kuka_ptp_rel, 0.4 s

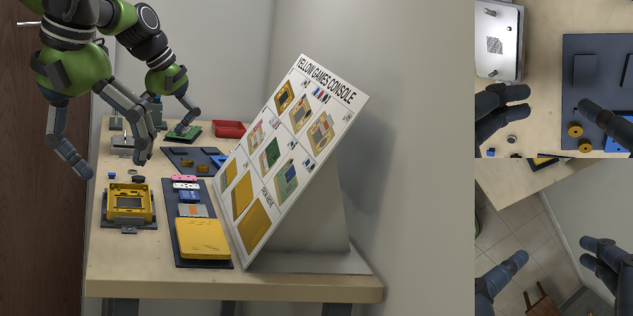R joints -12 -5 105 9 -112 13, 455 -121 189, 44 10 -89, 90 -3 44, 59, tips 0 -38 145, 12 38 147, -12 38 147. L joints 63 2 73 33 -47 124, 311 579 51, -1 0 -100, 91 41 -1, 48, tips 0 33 129, 12 -32 130, -12 -31 130. Torso joints 832. Base. Camera 761 -966 443, -17 95 -26, 97 20 9

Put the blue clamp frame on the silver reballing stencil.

R: PTP_REL {A1 -0.01, A2 -0.07, A3 0.09, A4 0.00, A5 0.00, A6 0.01}
R: GRIP(59.4)
L: PTP_REL {A1 -11.59, A2 6.75, A3 -8.50, A4 -10.72, A5 7.91, A6 19.51}
L: GRIP(47.8)
